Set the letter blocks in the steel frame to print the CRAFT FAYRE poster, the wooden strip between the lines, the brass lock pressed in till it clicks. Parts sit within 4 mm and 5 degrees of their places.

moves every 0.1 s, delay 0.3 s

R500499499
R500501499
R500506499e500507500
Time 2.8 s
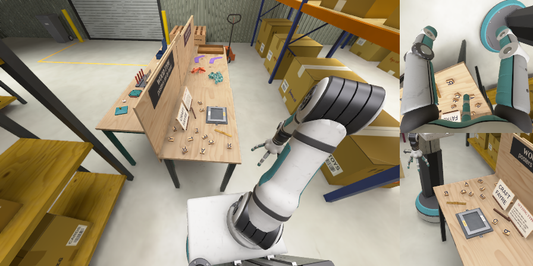C550 R605682357500600500401500489158t500410647i585472647m553573647r447573647l415472647e568542303

R500513499e500514499
R500519499e500520500
R500524499e501522502
R500526499e502523503
R499522499e501521501
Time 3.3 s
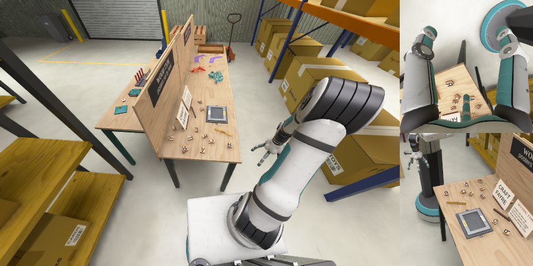C550 R605683357500600500401500489158t500410647i585472647m553573647r447573647l415472647e568541303

R500519499e500520500
R500517499e499519499
R500518499e499519499
R500518499e499520499
R499520499e500521499
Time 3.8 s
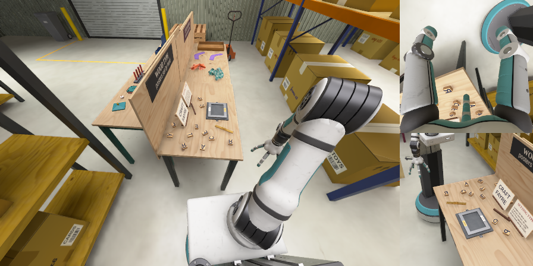C550 R605684357500600500401500489158t500410647i585472647m553573647r447573647l415472647e569541304

R500521499e500521500
R500521499e500521500
R500520499e500521499
R500516499e498519497
R500510499e497515496
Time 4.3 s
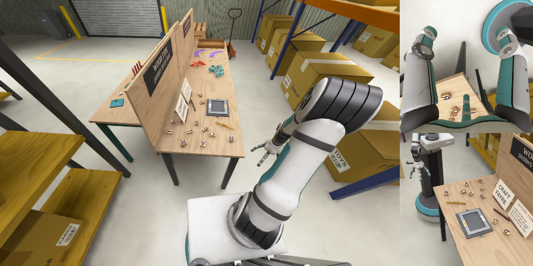C550 R605684357500600500401500489158t500410647i585472647m553573647r447573647l415472647e568541304

R500504499
hold
hold
hold
hold
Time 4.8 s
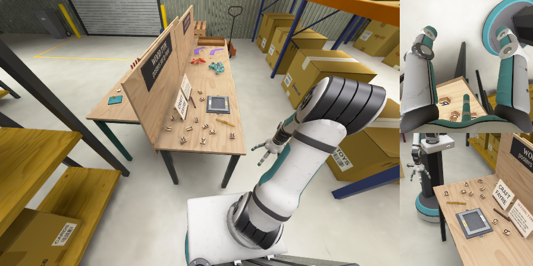C550 R605682357500600500401500489158t500410647i585472647m553573647r447573647l415472647e568542303

hold
Ri505499498l495499498
Ri513496493l487496493
Ri519494489l481494489
Ri518494488l482494488
Ri513496491l487496491
Ri509497493l491497493
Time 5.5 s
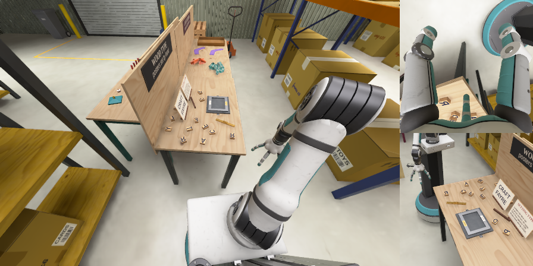C550 R605682357500600500401500489158t500410647i593470643m553573647r447573647l407470643e568542303

Ri506498495l494498495
Ri504498496l496498496
hold
B500494503
B500483510
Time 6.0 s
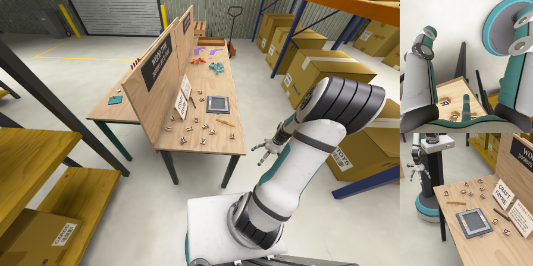C550 R605682357500600500401500489158t500410647i611464631m553573647r447573647l389464631e568542303

R501500499i501500500l499500500 B500471517
B501460522
B501451527
B502444531
B502440534
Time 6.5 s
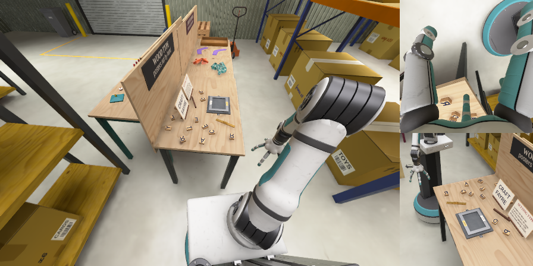C550 R606682357500600500401500489158t500410647i613463629m553573647r447573647l387463629e567541303

B502438536
B502438536
B502440534
B502444532
B502451528
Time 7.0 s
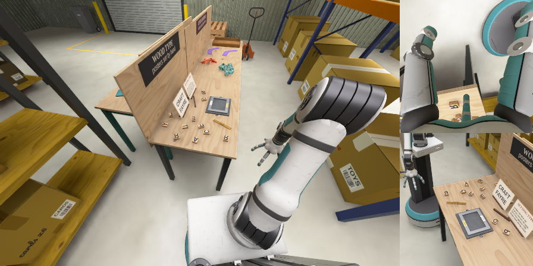C550 R605682357500600500401500489158t500410647i613463629m553573647r447573647l387463629e565542303

B501460523
B500471517
B500482511
B500492505
B501494504
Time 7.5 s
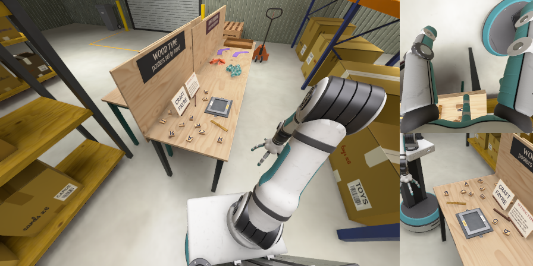C550 R604683357500600500401500489158t500410647i613463629m553573647r447573647l387463629e565542303

B501487508
B503475515
B504464522
B506455527
B507448532
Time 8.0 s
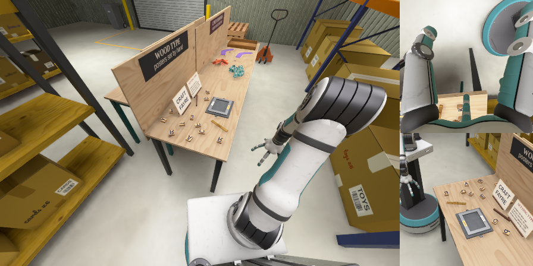C550 R606682357500600500401500489158t500410647i613463629m553573647r447573647l387463629e568541303

B508443536
B508439539
B509435541
B509433542
B510433543
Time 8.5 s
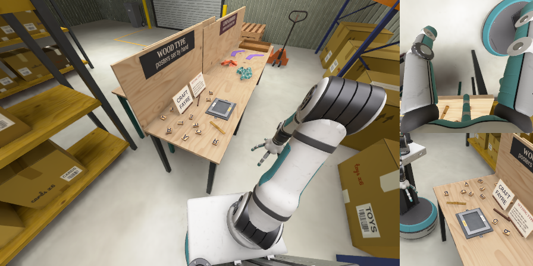C550 R605682357500600500401500489158t500410647i613463629m553573647r447573647l387463629e566542302

B510434542
B509437540
B508441537
B507447533
B506454529
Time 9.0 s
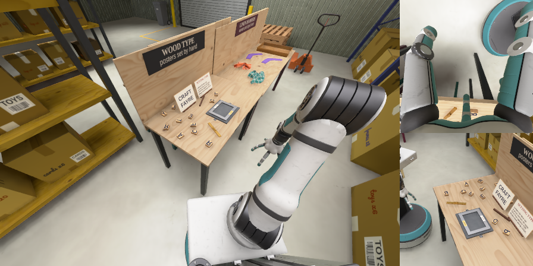C550 R605682357500600500401500489158t500410647i613463629m553573647r447573647l387463629e565542302

B505462524
B503471519
B502481512
B501491506
B502495503
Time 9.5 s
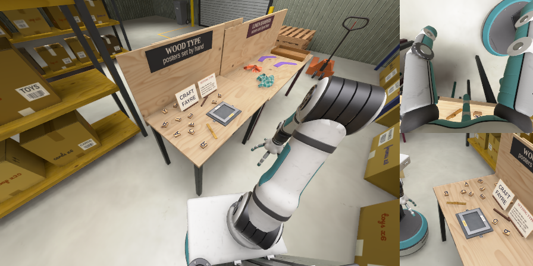C550 R604682357500600500401500489158t500410647i613463629m553573647r447573647l387463629e566542303

B505491507
B509481513
B514471519
B519463525
B523457530
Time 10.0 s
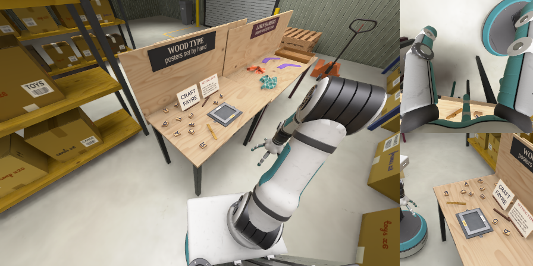C550 R606682357500600500401500489158t500410647i613463629m553573647r447573647l387463629e568541303

B526451534
B529446537
B531443540
B532441542
B532440542
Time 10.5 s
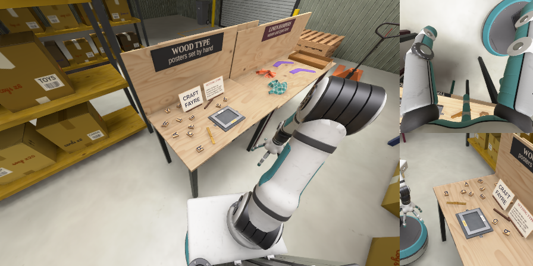C550 R605682357500600500401500489158t500410647i613463629m553573647r447573647l387463629e566541301

B532441542
B531443541
B530446538
B527451535
B523457531
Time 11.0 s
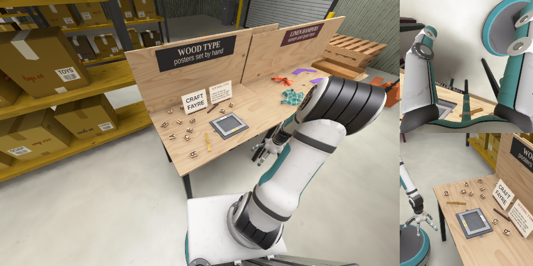C550 R605682357500600500401500489158t500410647i613463629m553573647r447573647l387463629e565542301

B519463526
B515470520
B511479515
B506488509
B503496504
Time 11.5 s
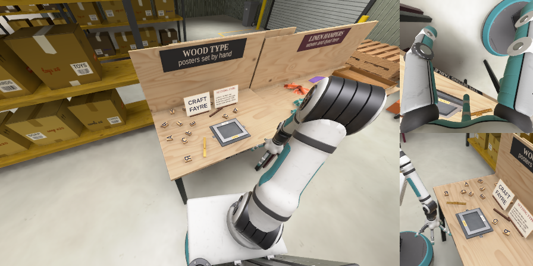C550 R605682357500600500401500489158t500410647i613463629m553573647r447573647l387463629e566542302

B507497504
B516494510
B526489517
B534485523
B541481528
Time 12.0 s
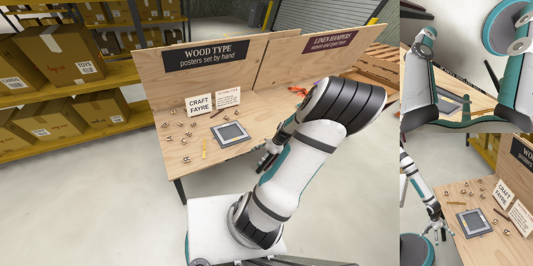C550 R605682358500600500401500489158t500410647i613463629m553573647r447573647l387463629e568541303

B546480532
B549479534
B551479535
B551479535
B550480534
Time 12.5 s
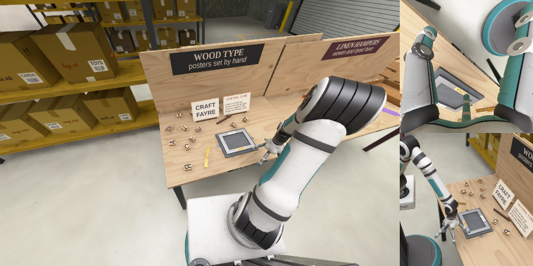C550 R605682357500600500401500489158t500410647i613463629m553573647r447573647l387463629e567542300

B546481531
B540483528
B533485523
B525489518
B516493511
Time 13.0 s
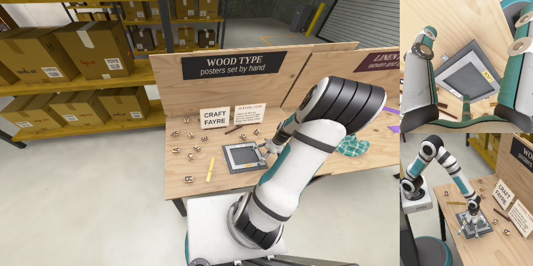C550 R605683357500600500401500489158t500410647i613463629m553573647r447573647l387463629e567542300

B507497505
hold
hold
hold
hold
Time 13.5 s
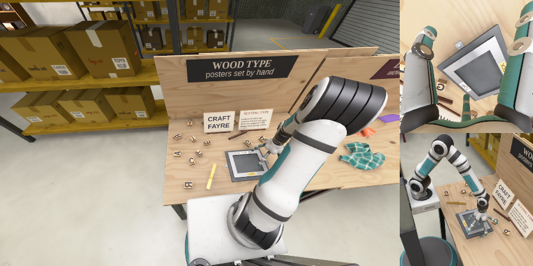C550 R605682356500600500401500489158t500410647i613463629m553573647r447573647l387463629e568541302

R496500502500501500500t500501500m499499500r501499500
R491499503500503500500t500505500m497496500r503496500
R481500506500505500500t500508500m495494500r505494500
R471500510500508500500t500510500m494492500r506492500
R463501514500510500500t500510500m494492500r506492500
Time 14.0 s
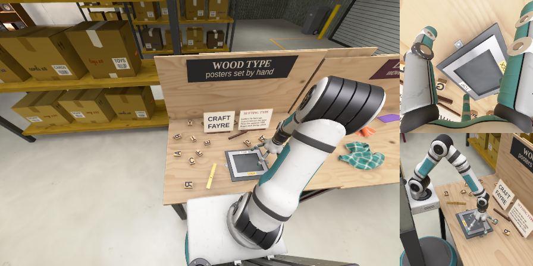C550 R604682358500600500400500490158t500411647i613463629m552572647r448572647l387463629e567542303

R458501517500512500500t500508500m494491500r506491500
R456501518500512500500t500506500m494491500r506491500
R455501518501512500500t500505500m494491500r506491500
R455501518501513501500t500506500m494491500r506491500
R455501518500513501500t500507500m494491500r506491500
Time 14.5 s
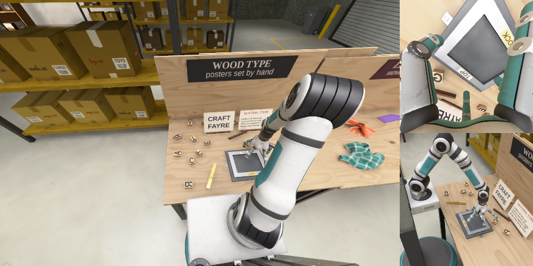C550 R586683365501600499400501508132t500425647i613463629m543560647r457560647l387463629e561541306

R456501518500513501500t500508500m493491500r507491500
R456501517500513501500t500508500m493491500r507491500
R456501518501512501500t500508500m493491500r507491500
R455501518501512500500t500508500m493491500r507491500
R455501518500513500500t500508500m493490500r507490500
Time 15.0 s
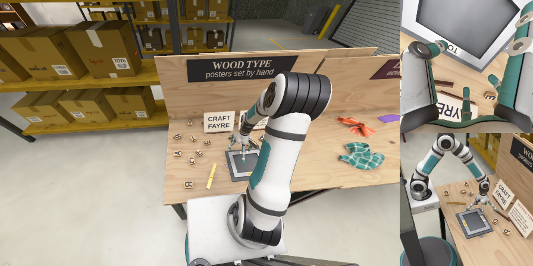C550 R562684375500600499405501532104t500435647i613463629m534546647r466546647l387463629e551542312

R456501518500513501500t500509500m497495500r503495500
R456501518501513501500t500510500m497495500r503495500
R456501518501512501500t500511500m498497500r502497500
R456501518500512501500
R456501518500513501500t500506498i499500501m496494498r504495498l501500501
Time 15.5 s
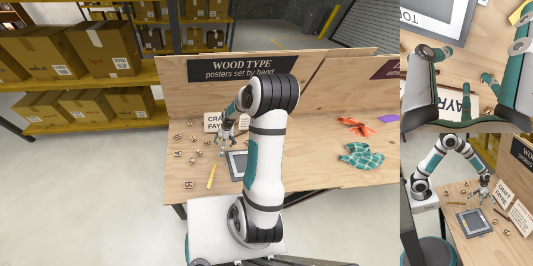C550 R537685386501600500415501553076t500448647i613463629m525535647r474535647l387463629e541546318

R456501518500513500500t500502500i500501500m499499500r501499500l500501500
R456501518500512500500t500502500i500501500m499499500r501499500l500501500
R456501518501512501500t500507499i498501501m497496499r503496499l502501501
R457501518501513501500t500502500i502499497m501501500r499501500l497499497
R460502517500512501500i502499498m501502500r499502500l498499498
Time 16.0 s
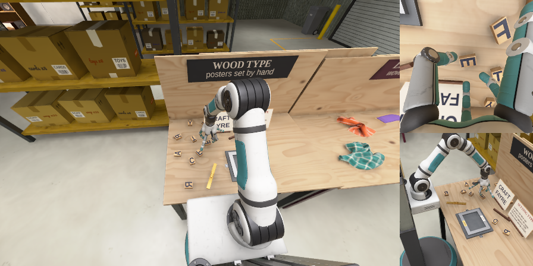C550 R513686396501600499431501572062t500458646i612464630m522530646r478531646l388464630e530552324

R464504515500510501500i502499498l498499498
R473506511501508500500i502499498l497498497
R483508507501505500500i504498496
R492508503500503501500i504499496
R497506501l499500499
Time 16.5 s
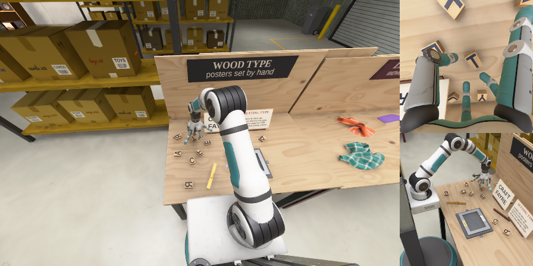C550 R491688405500600499448501585062t500461646i609465633m523531646r477531646l390465632e519561330

R500504500i504499496
R501501499i502499498
hold
Rl499500499
Ri504499496
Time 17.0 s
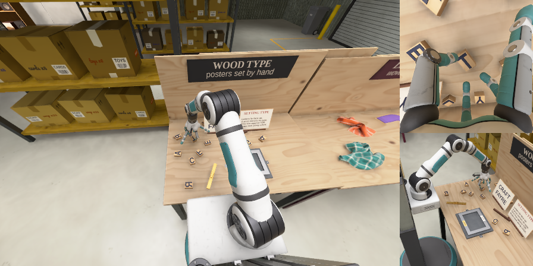C550 R487692407500600499451500587062t500461647i610465632m523532646r477532646l388463630e516566332

hold
hold
Ri503499497
R502498498
hold
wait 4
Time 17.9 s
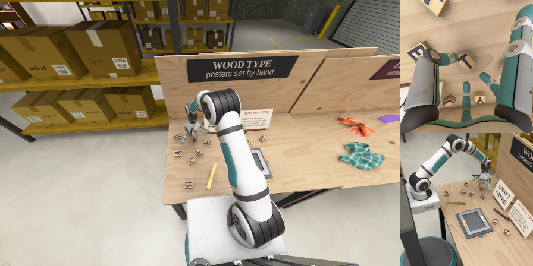C550 R487692407500600500451500587062t500461647i610465632m523532646r477532646l387463629e516566332

hold
R501501499
R500505499
R500511498501500500500
R500515498
R500515498
R500512499
R501507500
R502503499
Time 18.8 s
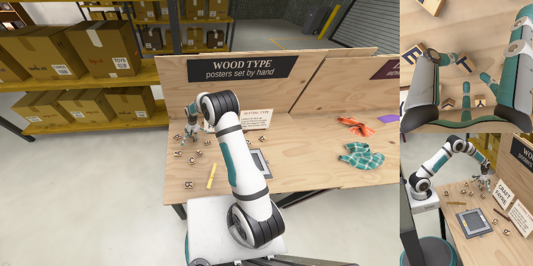C550 R487696407500600500451500587062t500461647i610465632m523532646r477532646l387463629e515568333

R501500499
R501499499
hold
hold
Rt500503500m498498500r502498500
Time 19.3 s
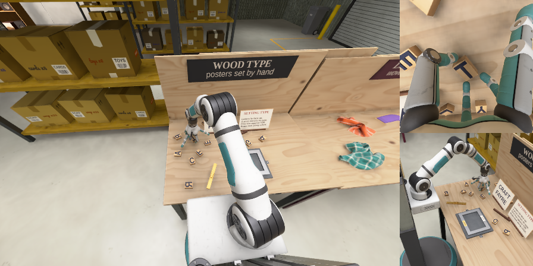C550 R487700407500600500451500587062t500461647i610465632m523532646r477532646l387463629e515570335

Rt500507500m496495500r504495500
Rt500510500m494492500r506492500
Rt500501500m499499500r500499500l501500501
Rt500502499i501500499m499498499r501498499l504501504
Ri499500501l506502505
R501498499t500506499i498500502m498496499r503496499
R501494499t500505499l504501503
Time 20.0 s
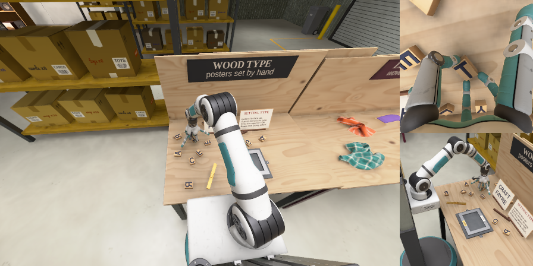C550 R487700407500600500451500587052t500467647i610465632m520528647r480528647l387463629e515570335

R501487499i499500501l505502504
R502480499
R504476497500504500500m497497499l504501503
R508474495500510500500
R515479491500519500500
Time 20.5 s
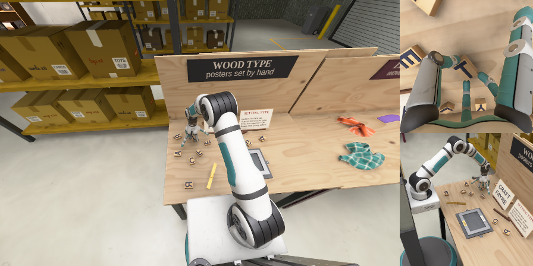C550 R487698406500600500451500587051t500467647i608465634m520527647r480527647l394466635e515569334

R522486487500528500500
R527493484500535500500
R530497482500540500500
R531499481500542500500
R532499481499542500500
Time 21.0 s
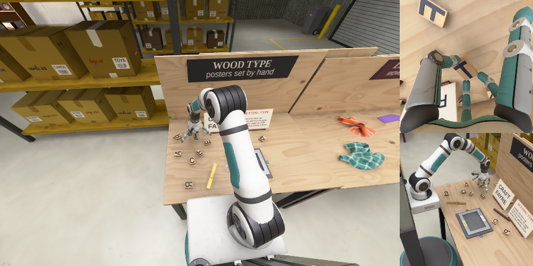C550 R493687403500600501476499597051t500467647i607465634m519527647r480527647l398467638e519560328

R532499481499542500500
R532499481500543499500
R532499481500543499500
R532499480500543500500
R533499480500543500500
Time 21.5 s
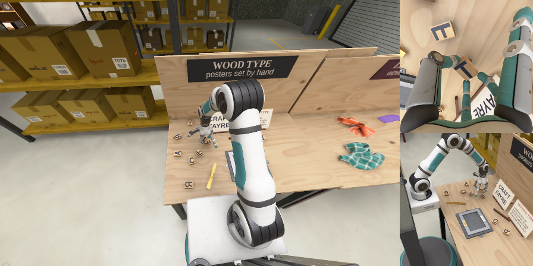C550 R509687393500600500551500586051t500467647i607465634m519527647r480527647l398467638e527552323

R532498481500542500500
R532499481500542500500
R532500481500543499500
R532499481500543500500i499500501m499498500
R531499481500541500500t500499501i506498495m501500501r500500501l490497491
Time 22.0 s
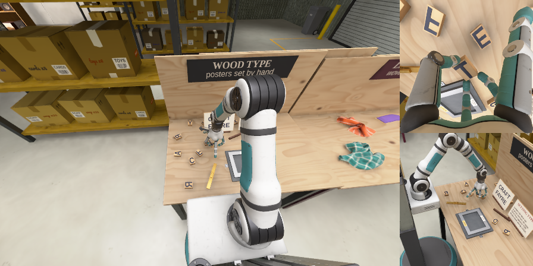C550 R526687383500600500597500522049t500468647i607465634m519527646r481527646l398467638e535546318

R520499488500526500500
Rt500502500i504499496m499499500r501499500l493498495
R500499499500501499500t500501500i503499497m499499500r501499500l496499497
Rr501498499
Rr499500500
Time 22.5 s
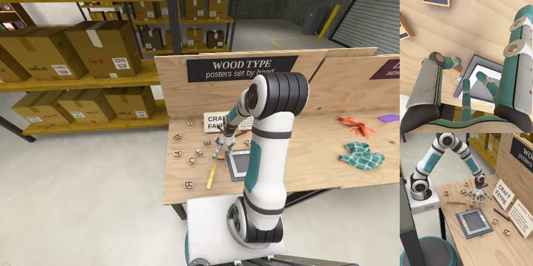C550 R541687374500600500588500453044t500470646i610464632m518524646r482525646l392465632e541543313

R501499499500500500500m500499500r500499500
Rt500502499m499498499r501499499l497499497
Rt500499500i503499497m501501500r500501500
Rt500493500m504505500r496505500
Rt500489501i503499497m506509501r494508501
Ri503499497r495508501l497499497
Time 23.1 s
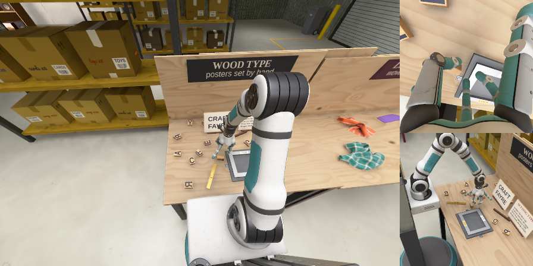C550 R541687374500600500588499452040t500472646i610464631m517523646r483523646l390464632e541543313

hold
Rm502502500
Rr499501500
hold
hold
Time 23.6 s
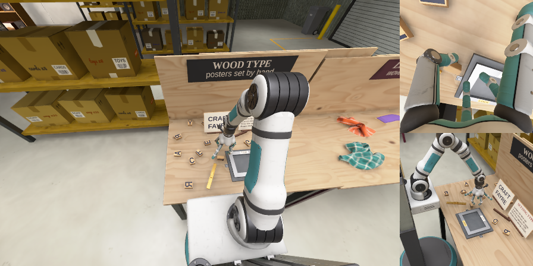C550 R541687374500600500588499452061t500461647i611464630m523531647r478532647l389464631e541543313

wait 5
R500500498500496500500t500504500i501500499m497497500r502497500l499500499
R500500498500491500500t500507500m495494500r504494500
R499500496500483499500t500510500m494492500r506491500
R498501494500474499500t500505500m494491500r506491500l498499498
R497502493500466499500t500505500m497495500r503495500
R496503492500461498500t500501499m499499499r501499499
R496502492500459498500t500508498i501500499m497496498r503496498l499500499
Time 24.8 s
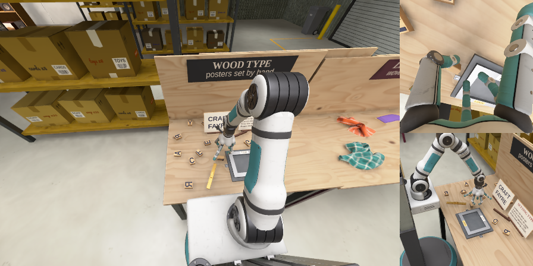C550 R540687373501600499594499465050t500468647i611464631m519527647r480527647l390464632e541542313

R496502492500458498500t500502500i502499498m499498500r501499500l499500498
R497503491501458498500t500502499m498498499r501498499
R497503491501458498500t500508497i500500499m495493497r505493497l501500500
R496502491502458498500t500501500i502499498m499499500r501500500l497499497
R496502492502458499500t500505498i501500499m497496498r503496498l498499498
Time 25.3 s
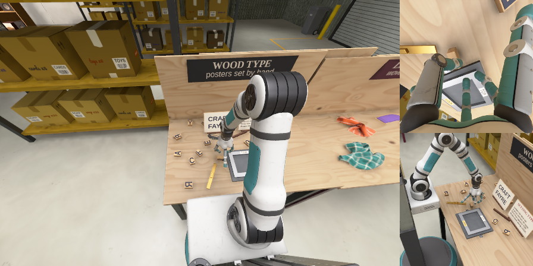C550 R538688370504600501593495536034t500475646i610464632m515520646r485521646l389464631e539542312

R497502492502460499500t500495502i504499496m503504502r498503502l498499498
R498502493501464500500t500496502l498499498
R498502494501471500500
R499501495501479500500
R500500497501488500500
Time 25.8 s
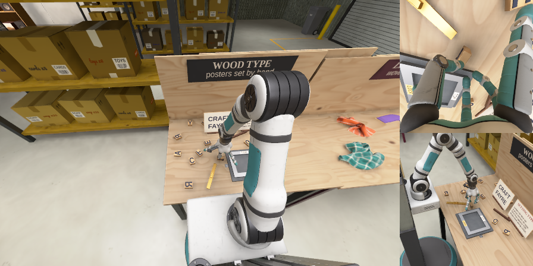C550 R536690366504600508541491591027t500479644i609464632m512517645r487518645l392465634e538540309

Rl496499497
R501499499500499500500
hold
R500499499l496499497
hold
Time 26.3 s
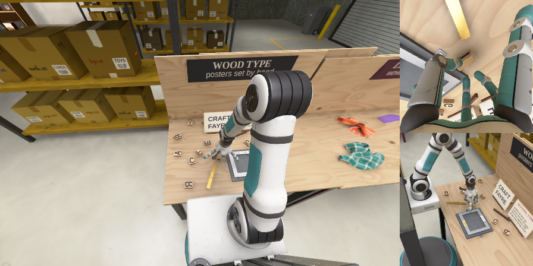C550 R535691364501599511509489599034t500475647i609465633m515521646r486520646l392465634e538540308

hold
hold
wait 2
R501502499499500500500
R501505499
R501509500498500500500
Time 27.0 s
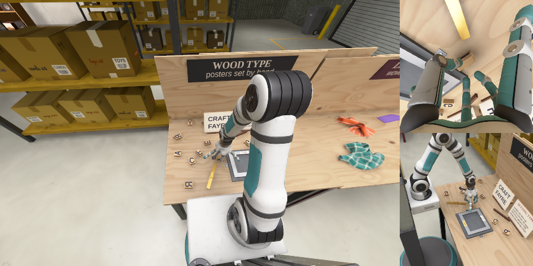C550 R535691364501599510508490599035t500474647i609465633m515521646r486520646l388464630e538540308

R501513500498500501500
R501513499498500501500
R501511498
R501506499
R501503499
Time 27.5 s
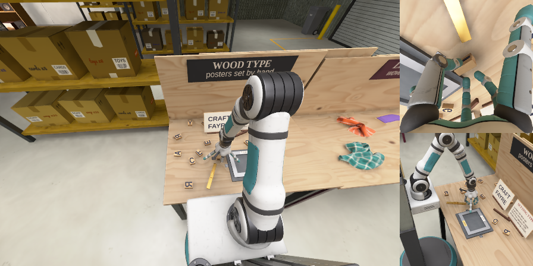C550 R535696364500600507509493599035t500474647i609465633m515521646r486520646l388464630e538542313

hold
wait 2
Rt500504500m498498500r501498500
Rt500507500m496495500r504495500
Rt500510500m494492500r506492500
Rt500505500m494492500r506492500
